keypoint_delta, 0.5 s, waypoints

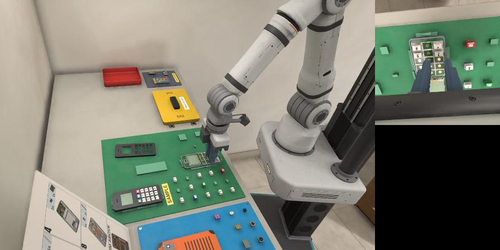R 134 613 613, 0 100 1, 30 1 -95, 20. Camera 645, 6 62 78, 100 -9 0

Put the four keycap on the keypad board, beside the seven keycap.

R498508445500499499500499499
